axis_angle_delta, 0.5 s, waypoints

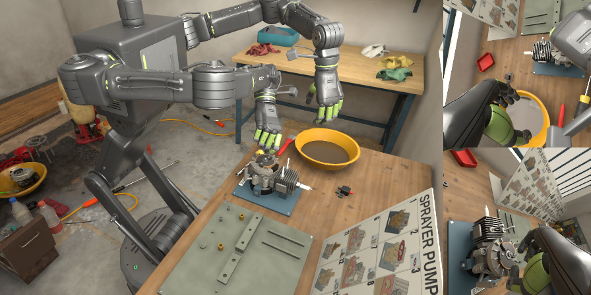R 425 14 962, -17 -29 -94, 69 -72 10, 13, tips 17 27 107, 17 67 108, 7 43 72, -10 41 63, -22 40 56. L 524 176 1038, -26 39 -89, -59 66 46, 59, tips 14 -10 124, 21 -84 125, 4 -84 125, -13 -83 121, -28 -85 109. Base. Camera 627 -635 1476, -37 71 -60, 89 45 -2

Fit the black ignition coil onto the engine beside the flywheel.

right position: 0.0 -0.1 1.9; rotation: -0.66 0.71 0.25 0.1; gripper: 1.3; thumb: 0.0 0.0 0.0; index: 0.0 -0.1 0.0; middle: -0.1 0.0 0.2; ring: 0.0 0.0 0.2; little: 0.0 0.0 0.3
left position: 0.0 0.0 0.0; gripper: 5.8; thumb: 0.0 0.0 0.0; index: 0.0 0.0 0.0; middle: 0.0 0.0 0.0; ring: 0.0 -0.1 0.0; little: 0.0 0.0 0.0
base: 0.0 0.0 0.0
